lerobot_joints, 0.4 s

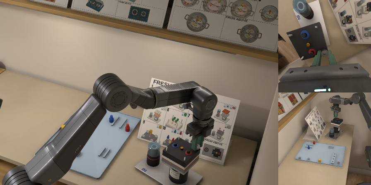R joints 46 56 43 0 81 -99, 485 -532 189, 0 0 -100, 80 -60 0, 23. Torso joints 533. Base. Camera -710 -540 1219, 81 17 -56, 23 -97 4
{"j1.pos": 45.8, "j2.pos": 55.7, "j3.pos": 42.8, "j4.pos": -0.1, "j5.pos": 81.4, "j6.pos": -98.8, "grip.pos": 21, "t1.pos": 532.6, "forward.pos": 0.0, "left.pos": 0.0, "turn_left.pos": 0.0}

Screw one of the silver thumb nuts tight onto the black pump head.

{"j1.pos": 45.8, "j2.pos": 55.9, "j3.pos": 42.4, "j4.pos": 0.0, "j5.pos": 81.7, "j6.pos": -50.6, "grip.pos": 0, "t1.pos": 532.6, "forward.pos": 0.0, "left.pos": 0.0, "turn_left.pos": 0.0}
